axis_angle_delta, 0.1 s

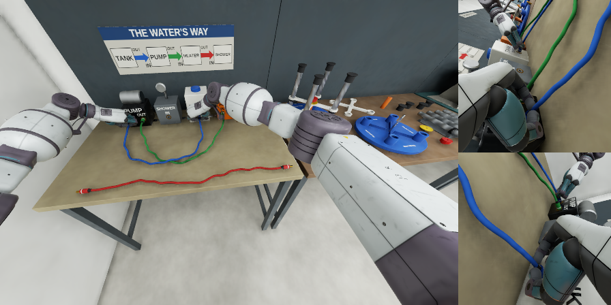R 962 231 41, 56 13 -82, -23 97 0, 2, tips 24 38 134, 28 66 135, 9 54 93. L 884 590 40, 58 0 -82, -20 97 -14, 0, tips 25 -46 131, 28 -68 133, 9 -54 86. Base. Camera 232 6 533, 70 5 -72, 7 -100 0

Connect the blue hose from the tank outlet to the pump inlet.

right position: 1.0 0.0 0.0; rotation: 0.00 0.00 1.00 2.0; gripper: 0.0; thumb: 0.1 0.8 -0.2; index: 0.1 -0.4 -0.2; middle: 0.0 0.0 -0.1
left position: 0.9 0.1 0.0; rotation: 0.02 -0.24 -0.97 2.1; thumb: 0.3 -2.7 -1.6; index: 0.6 2.4 -1.6; middle: 0.0 0.0 -0.4
base: 0.0 0.0 0.0
